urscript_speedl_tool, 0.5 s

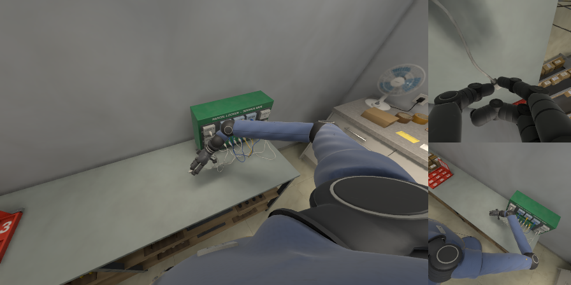R -142 769 476, -62 74 -26, -3 -35 -93, 0, tips 0 -21 168, 15 4 173, -15 -25 119. Base. Head -24 47. Camera 926, 0 73 68, 100 0 0

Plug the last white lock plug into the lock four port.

speedl(in_tool([-0.027, 0.127, -0.159, 0.08, -0.05, 0.11]), a=5)
rq_move(255)
set_thumb([0.000, 0.000, 0.000])
set_index([0.000, 0.000, 0.000])
set_middle([0.000, 0.000, 0.000])
set_base([0.000, 0.000, 0.000])
set_head([0.00, 0.00])
